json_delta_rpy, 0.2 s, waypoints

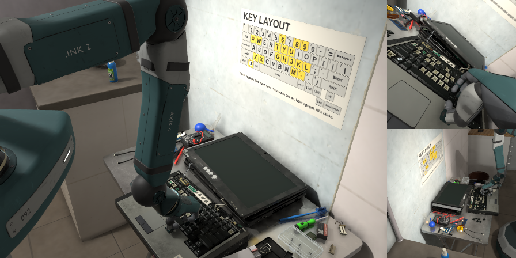R 327 289 27, -10 4 -99, 80 60 -6, 14, tips 17 27 106, 17 68 108, 6 43 74. Base. Camera 387 -313 695, -4 86 -51, 100 5 0

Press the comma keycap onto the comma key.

{"arm": {"position": {"x": 4.2, "y": 0.9, "z": 6.1}, "rotation": {"roll": -0.1, "pitch": -0.5, "yaw": -0.2}, "thumb": {"thumb_x": 0.2, "thumb_y": -0.4, "thumb_z": 0.2}, "index": {"index_x": 0.0, "index_y": -1.0, "index_z": -1.0}, "middle": {"middle_x": 0.0, "middle_y": 0.0, "middle_z": 0.2}}}
